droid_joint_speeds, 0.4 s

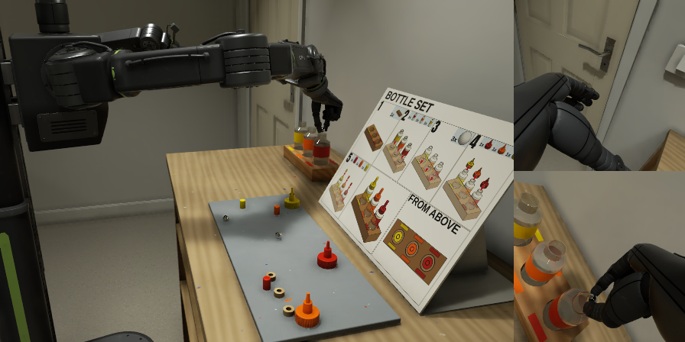R joints 99 36 -102 79 78 -52 35, 662 -159 136, 0 0 -100, 97 25 0, 3, tips 13 28 104, 13 49 105, 5 37 56, -8 35 50, -18 34 45. L joints 107 90 -97 126 -124 50 -68, 522 331 254, 55 -57 -61, -72 -70 0, 81, tips 13 10 103, 18 -89 104, 3 -90 105, -11 -90 102, -24 -88 86. Torso joints 694. Base. Camera 3 -1088 406, 42 85 -33, 89 -45 0

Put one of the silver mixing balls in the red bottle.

[-0.01, 0.00, 0.01, -0.01, 0.02, 0.00, -0.04, 0.93, -0.001, -0.019, 0.003, -0.002, 0.018, 0.005, 0.000, 0.000, 0.000, 0.000, 0.000, 0.000, 0.000, 0.000, 0.000, 0.00, 0.00, 0.00, 0.00, 0.00, 0.00, 0.00, 0.00, 0.000, 0.000, 0.000, 0.000, 0.000, 0.000, 0.000, 0.000, 0.000, 0.000, 0.000, 0.000, 0.000, 0.000, 0.000, 0.000, 0.000, 0.000, 0.000]
